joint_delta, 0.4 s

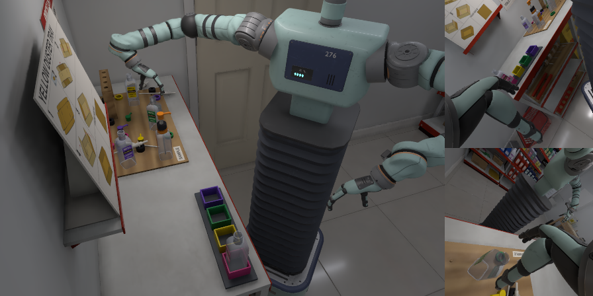R joints -37 74 32 75 163 -138 -77, 123 -615 201, 1 1 -100, -16 99 1, 81, tips 13 -9 104, 18 88 104, 3 88 105. L joints 65 85 -90 131 78 -30 13, 336 208 183, 0 0 -100, -50 87 0, 81, tips 13 10 103, 18 -89 104, 3 -90 105. Torso joints 402. Base. Camera 1014 160 879, -68 -34 -65, -46 89 1

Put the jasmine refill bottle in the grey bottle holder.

R522492477487478496484500t500500500i500500500m500500500 L500500500501499500501500 B500500500
